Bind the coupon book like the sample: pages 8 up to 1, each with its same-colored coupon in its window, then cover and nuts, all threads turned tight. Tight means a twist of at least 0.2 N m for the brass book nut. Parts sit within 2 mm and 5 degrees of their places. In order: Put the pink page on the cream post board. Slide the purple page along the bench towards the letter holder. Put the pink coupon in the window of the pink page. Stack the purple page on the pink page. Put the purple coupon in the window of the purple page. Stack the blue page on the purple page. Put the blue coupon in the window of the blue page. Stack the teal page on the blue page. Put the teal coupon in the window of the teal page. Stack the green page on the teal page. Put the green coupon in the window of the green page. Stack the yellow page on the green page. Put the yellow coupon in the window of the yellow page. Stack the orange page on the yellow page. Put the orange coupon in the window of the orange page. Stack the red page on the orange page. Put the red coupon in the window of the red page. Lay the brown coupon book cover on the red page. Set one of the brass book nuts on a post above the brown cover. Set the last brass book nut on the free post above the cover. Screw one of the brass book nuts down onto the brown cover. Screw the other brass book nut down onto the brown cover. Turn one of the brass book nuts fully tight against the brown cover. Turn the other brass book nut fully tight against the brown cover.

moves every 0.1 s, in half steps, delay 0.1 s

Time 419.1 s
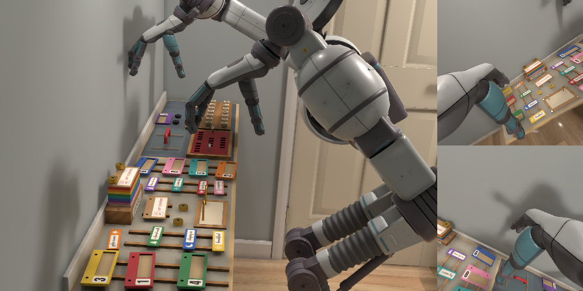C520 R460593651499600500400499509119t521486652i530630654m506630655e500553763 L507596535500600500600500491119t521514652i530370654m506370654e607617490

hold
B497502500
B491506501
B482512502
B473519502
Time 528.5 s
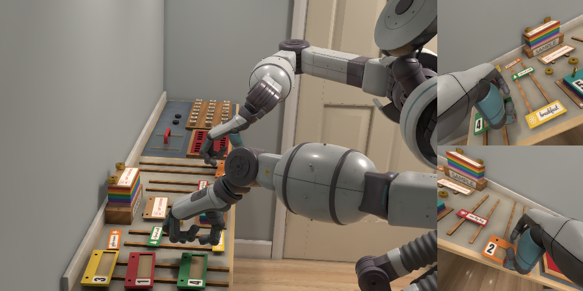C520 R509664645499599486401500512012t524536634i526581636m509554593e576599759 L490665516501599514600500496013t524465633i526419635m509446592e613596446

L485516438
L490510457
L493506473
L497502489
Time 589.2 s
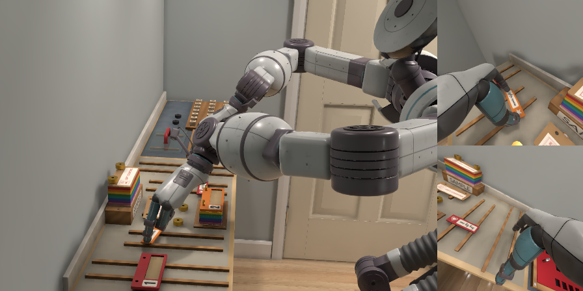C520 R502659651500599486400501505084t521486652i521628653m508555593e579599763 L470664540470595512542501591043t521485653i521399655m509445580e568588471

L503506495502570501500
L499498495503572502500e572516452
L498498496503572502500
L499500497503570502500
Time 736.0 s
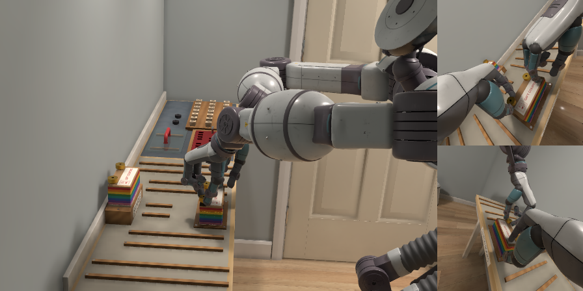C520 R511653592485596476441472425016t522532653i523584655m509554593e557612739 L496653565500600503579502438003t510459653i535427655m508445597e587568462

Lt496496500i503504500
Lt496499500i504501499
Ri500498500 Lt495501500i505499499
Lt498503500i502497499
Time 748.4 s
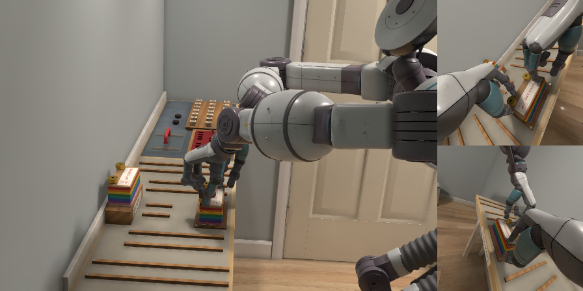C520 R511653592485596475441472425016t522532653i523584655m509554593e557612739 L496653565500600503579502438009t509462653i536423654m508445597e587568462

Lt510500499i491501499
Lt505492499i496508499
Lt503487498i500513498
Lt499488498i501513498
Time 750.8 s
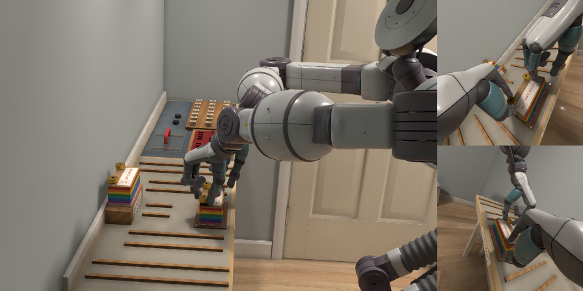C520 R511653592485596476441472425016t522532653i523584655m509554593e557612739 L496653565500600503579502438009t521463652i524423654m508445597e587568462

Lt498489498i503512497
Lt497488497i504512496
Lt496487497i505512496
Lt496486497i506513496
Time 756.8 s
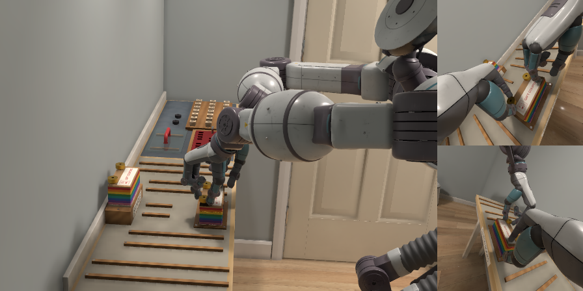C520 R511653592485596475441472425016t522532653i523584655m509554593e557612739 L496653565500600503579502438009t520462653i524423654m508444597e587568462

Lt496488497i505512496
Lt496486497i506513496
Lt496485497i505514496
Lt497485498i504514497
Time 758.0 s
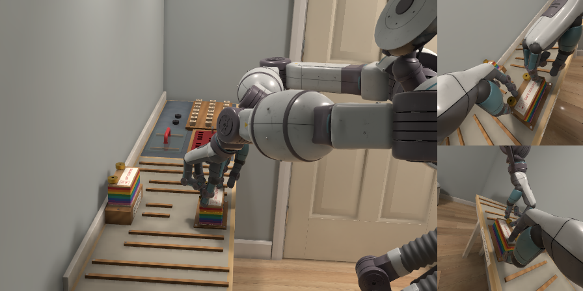C520 R511653592485596476441472425016t522532653i523584654m509554593e557612739 L496653565500600503579502438004t505459653i540426654m508444597e587568462

Lt515507500i486494500
Lt510500500i491501500
Lt505492499i496508499
Lt503487498i500513498
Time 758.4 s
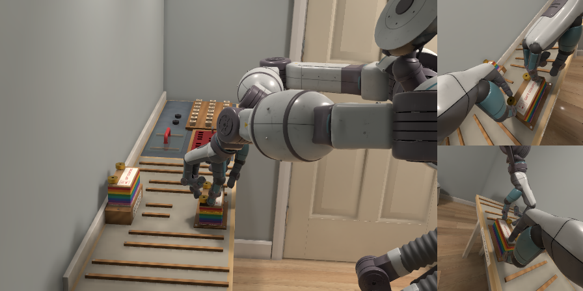C520 R511653592485596476441472425016t522532653i523584654m509554593e557612739 L496653565500600503579502438013t521466653i525420654m508444597e587568462

Lt499488497i501513497
Ri500498500 Li502512497
Lt497489497i503512497
Lt497488498i505512497
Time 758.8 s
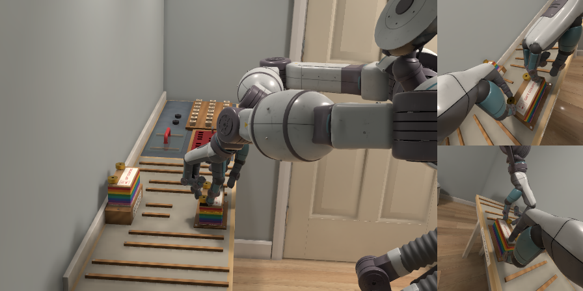C520 R511653592485596476441472425016t522532653i523584655m509554593e557612739 L496653565500600503579502438009t520463653i524423654m508444597e587568462

Lt496487498i506513497
Lt496485498i505513497
Ri500497500 Lt497485497i504514496
Lt498484498i502515496
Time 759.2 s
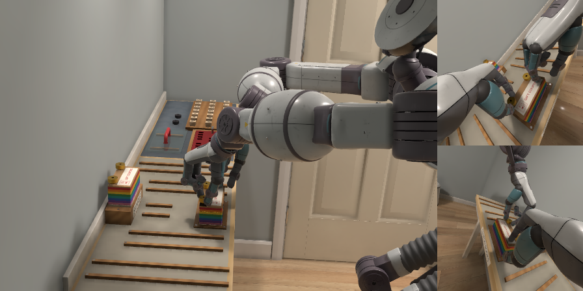C520 R511653592485596476441472425016t522532653i523584655m509554593e557612739 L496653565500600503579502438005t513460653i532425655m508444597e587568462

hold
Lt496497500i503504500
Lt496500500i504500500
Lt495502500i504499500
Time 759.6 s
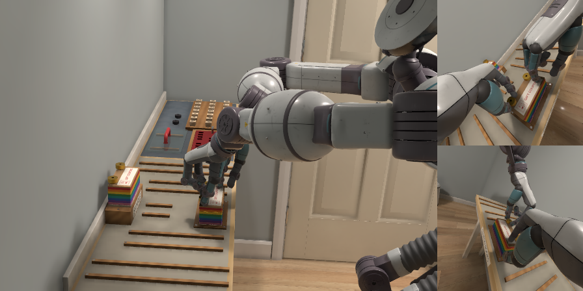C520 R511653592485596476441472425016t522532653i523584655m509554593e557612739 L496653565500600503579502438000t506456653i538429655m508444597e587568462

Lt499504500i501496500
Lt506508500i495493500
Lt513510500i488491500
Lt516508500i485493500
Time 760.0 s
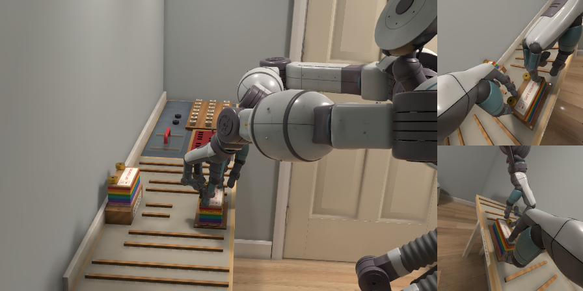C520 R511653592485596475441472425016t522532653i523584655m509554593e557612739 L496653565500600503579502438009t510463653i535422655m508444597e587568462

Lt512503499i489498499
Lt507495499i494505499
Lt503489498i499511498
Lt502487498i501513498
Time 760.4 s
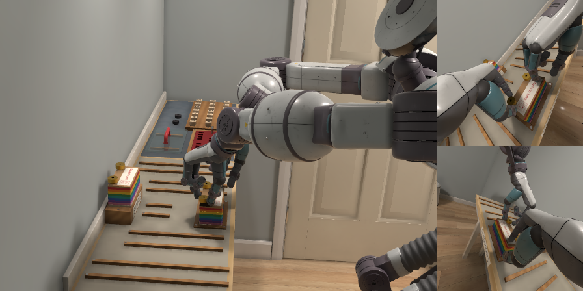C520 R511653592485596475441472425016t522532653i523584655m509554593e557612739 L496653565500600503579502438010t521463652i524422654m508444597e587568462

Lt499489498i502512497
Lt498489498i503512497
Lt497488497i504512496
Lt496487497i505512496
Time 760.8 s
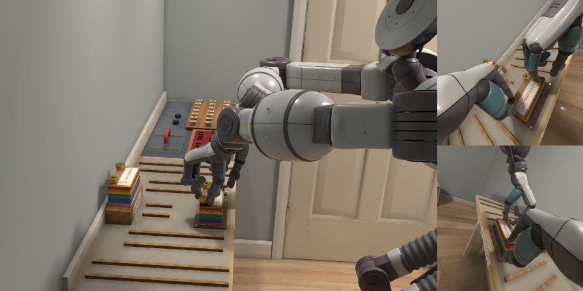C520 R511653592485596475441472425016t522532653i523584655m509554593e557612739 L496653565500600503579502438009t520463653i525423655m508444597e587568462

Lt496486497i505513496
Lt496485498i504514497
Lt497484498i503514496
Ri500498499 Lt499485498i501515496
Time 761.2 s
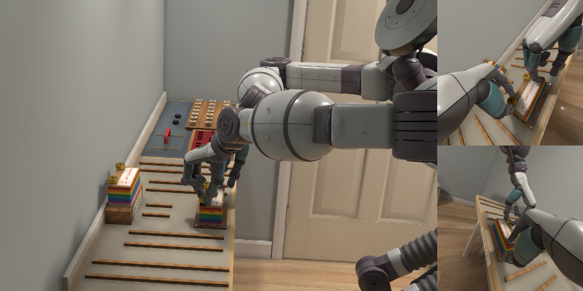C520 R511653592485596475441472425016t522532653i523584655m509554593e557612739 L496653565500600503579502438004t512460653i533426655m508444597e587568462

Lt502486498i500514496
Lt496499500i503502500
Lt495502500i505499500
Lt496503500i503497500
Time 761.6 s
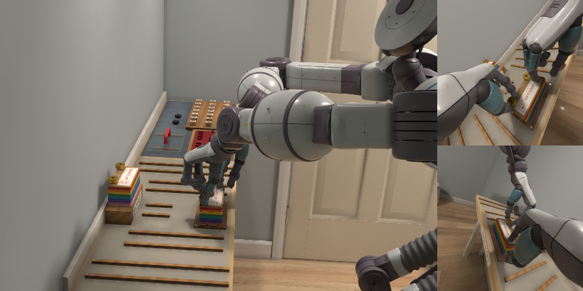C520 R511653592485596476441472425016t522532653i523584654m509554593e557612739 L496653565500600503579502438000t506456653i539429655m508444597e587568462

Lt502507500i498494500
Lt510509500i490491500
Lt516509500i485492500
Ri500498500 Lt515505500i487495500
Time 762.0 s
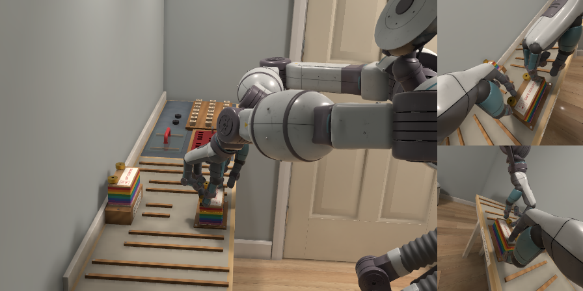C520 R511653592485596476441472425016t522532653i523584654m509554593e557612739 L496653565500600503579502438012t513464653i532420655m508444597e587568462

Lt509499499i492502499
Lt504491498i497509498
Lt502487497i500514497
Ri500497500 Lt499488498i502513497
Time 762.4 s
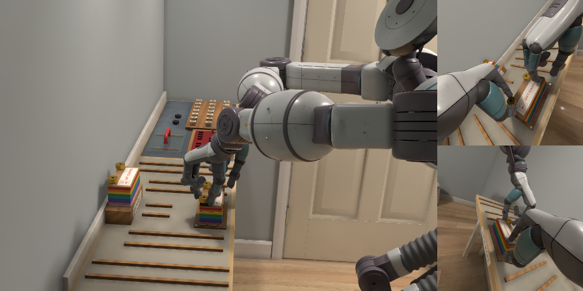C520 R511653592485596476441472425016t522532653i523584655m509554593e557612739 L496653565500600503579502438009t521463652i524423654m508444597e587568462

Lt498489498
Lt497488498i504512497
Lt497487498i505512497
Lt496486498i506513497
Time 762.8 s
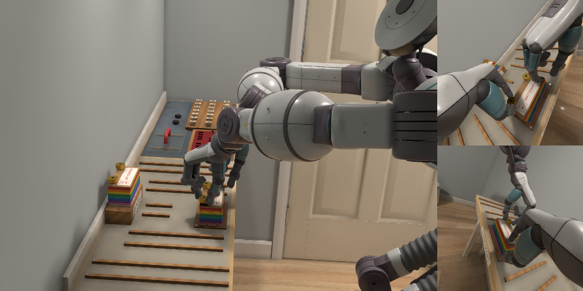C520 R511653592485596476441472425016t522532653i523584655m509554593e557612739 L496653565500600503579502438009t519463653i526423654m508444597e587568462

Lt496485497i505514496
Lt497485497i504514496
Lt499485498i502515496
Lt501485498
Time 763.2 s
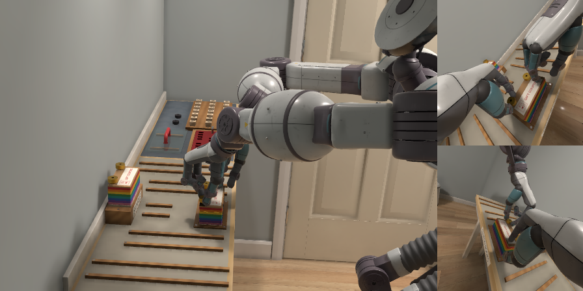C520 R511653592485596476441472425016t522532653i523584655m509554593e557612739 L496653565500600503579502438001t509458653i536427654m508444597e587568462

Lt496497500i502503500
Lt495501500i504500500
Lt495503500i504498500
Lt500505500i500496500
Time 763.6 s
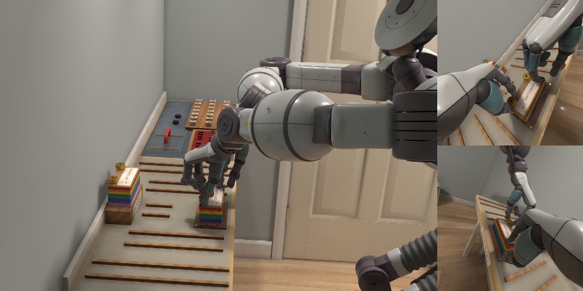C520 R511653592485596476441472425016t522532653i523584655m509554593e557612739 L496653565500600503579502438000t504456653i540429655m508444597e587568462

Lt507508500i493492500
Lt514509500i486491500
Lt516508500i485493500
Lt511502499i490499499
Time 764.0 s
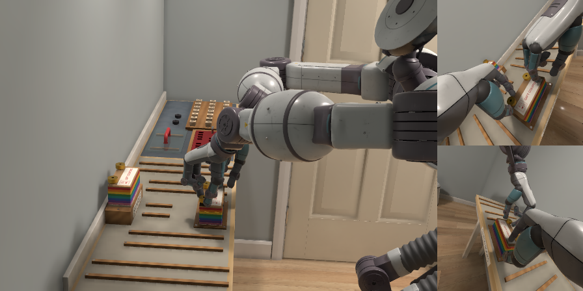C520 R511653592485596476441472425016t522532653i523584655m509554593e557612739 L496653565500600503579502438012t513464653i531420655m508444597e587568462

Lt506494499i496507499
Lt503488498i500513498
Lt499487498i501513497
Li502512497
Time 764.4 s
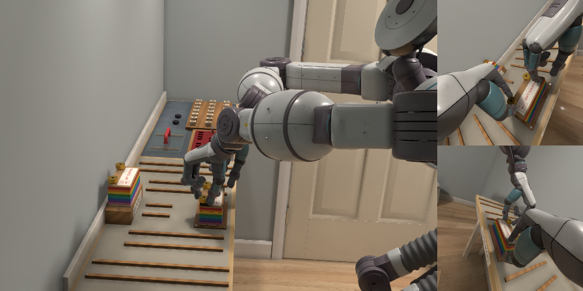C520 R511653592485596476441472425016t522532653i523584655m509554593e557612739 L496653565500600503579502438009t521463652i524423655m508444597e587568462

Lt498488498i503512497
Lt497488497i504512496
Lt496487497i505513496
Lt496486497i506513496
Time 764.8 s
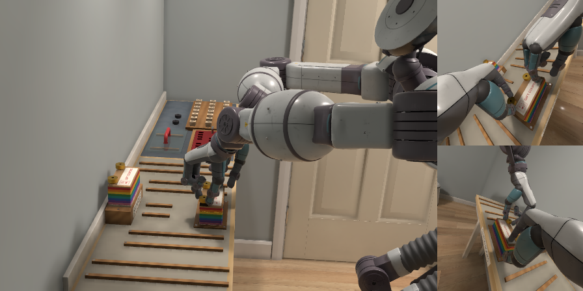C520 R511653592485596476441472425016t522532653i523584655m509554593e557612739 L496653565500600503579502438008t518462653i527423655m508444597e587568462

Lt497485498i505514497
Lt498484498i503515496
Li501515496
Lt496496500i503504500
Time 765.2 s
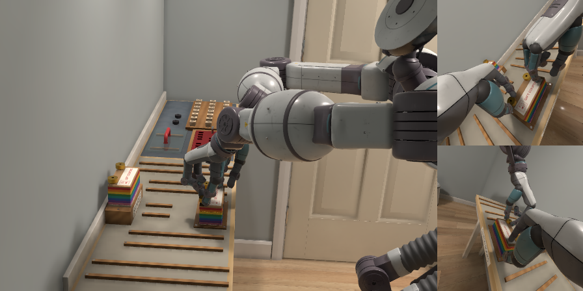C520 R511653592485596476441472425016t522532653i523584655m509554593e557612739 L496653565500600503579502438000t508457653i537428655m508444597e587568462

Lt496499500i504501500
Lt495502500i504499500
Lt498503500i502497499
Lt504507500i496493500
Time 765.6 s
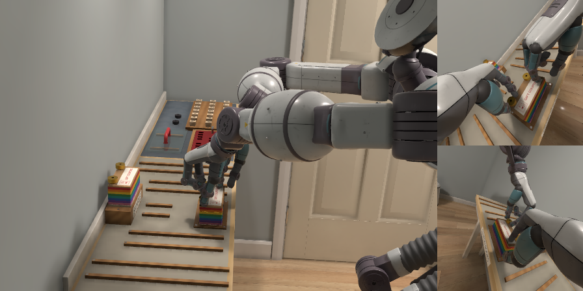C520 R511653592485596476441472425016t522532653i523584655m509554593e557612739 L496653565500600503579502438000t503457653i541428654m508444597e587568462

Lt512509500i489491500
Lt516509500i485492500
Lt513505500i488497500
Lt508497499i493504499
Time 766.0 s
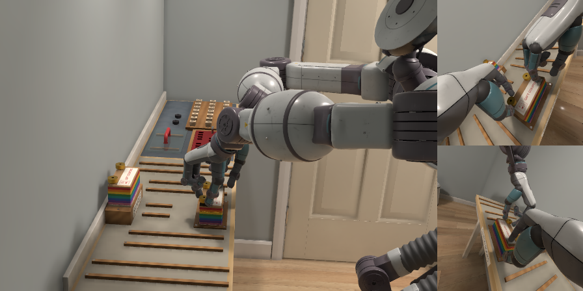C520 R511653592485596476441472425016t522532653i523584655m509554593e557612739 L496653565500600503579502438014t519466653i527419654m508444597e587568462

Lt504490498i498511498
Lt502486497i500513497
Lt499488497i502512497
Lt498489498
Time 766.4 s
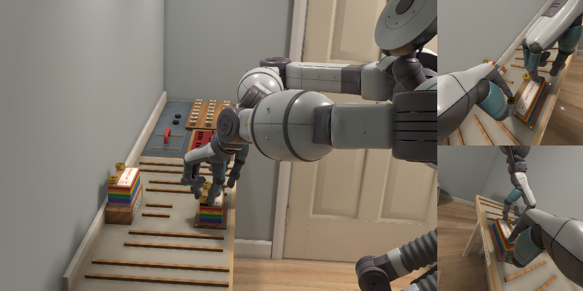C520 R511653592485596475441472425016t522532653i523584655m509554593e557612739 L496653565500600503579502438009t521463652i524423654m508444597e587568462

Lt497488498i504512497
Lt496487498i505512497
Lt496486498i506513497
Ri501498500 Lt496485497i505514496
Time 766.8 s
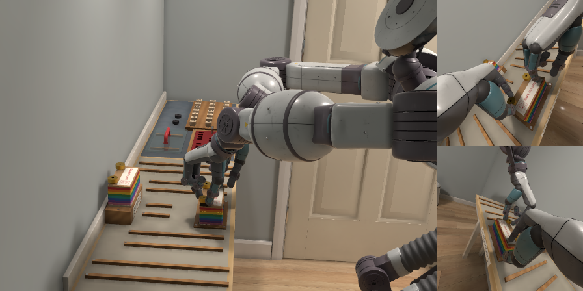C520 R511653592485596476441472425016t522532653i523584655m509554593e557612739 L496653565500600503579502438007t516462653i530424655m508444597e587568462

Lt497484497i503514496
Li502515497
Lt501485498i500514496
Lt496498500i503503500
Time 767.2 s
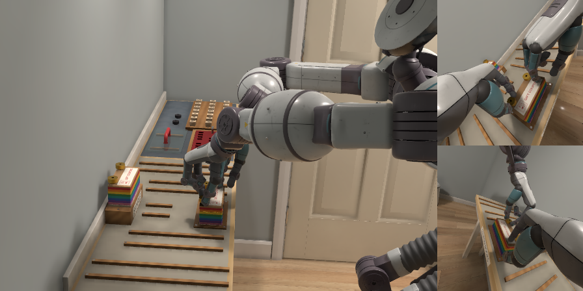C520 R511653592485596476441472425016t522532653i523584655m509554593e557612739 L496653565500600503579502438000t508457652i537428655m508444597e587568462

Lt495500500i504499499
Ri500498500 Lt496502500i504497500
Lt501506500i499494500
Lt509509500i492491500
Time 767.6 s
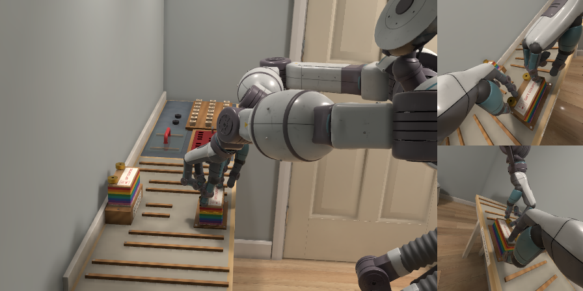C520 R511653592485596476441472425016t522532653i523584655m509554593e557612739 L496653565500600503579502438000t503457653i541428654m508444597e587568462

Lt515510500i486492500
Ri500498499 Lt515507500i486494500
Lt510500499i491501499
Lt505492498i496508498
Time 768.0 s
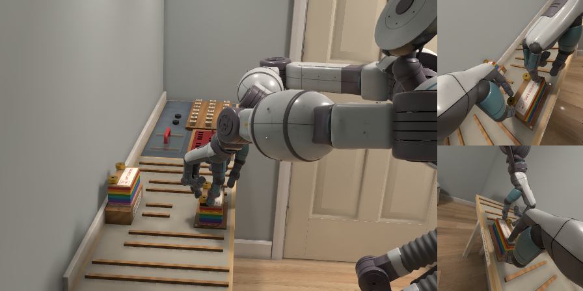C520 R511653592485596476441472425016t522532653i523584655m509554593e557612739 L496653565500600503579502438015t520467653i525419654m508444597e587568462

Lt503487498i500513498
L499502502t499488498i501513498
Li502512497
Lt498488498i504511497
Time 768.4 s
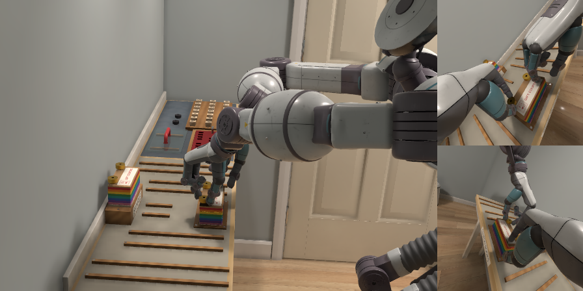C520 R511653592485596476441472425016t522532653i523584654m509554593e557612739 L496653565500600503579502438009t520463653i524423654m508444597e587568462

Ri500497500 Lt497487497i505512496
Lt496486498i505512497
Lt497485497i505513496
Lt497484498i504514497
